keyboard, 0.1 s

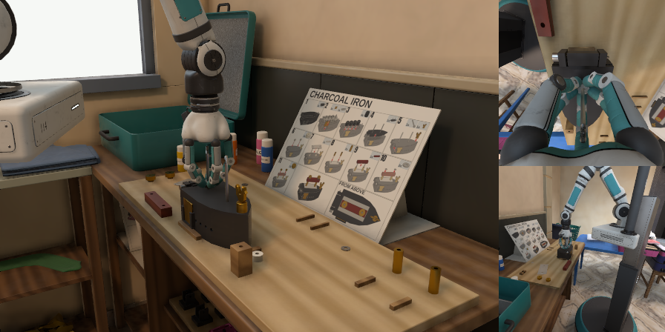R -92 312 945, 0 100 0, 91 1 -41, 16, tips 0 -14 147, 15 -5 146, 10 14 146, -10 14 147, -14 -4 146. Base. Camera 428, 0 29 96, 100 1 0

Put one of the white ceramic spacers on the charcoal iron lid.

> f1 x15
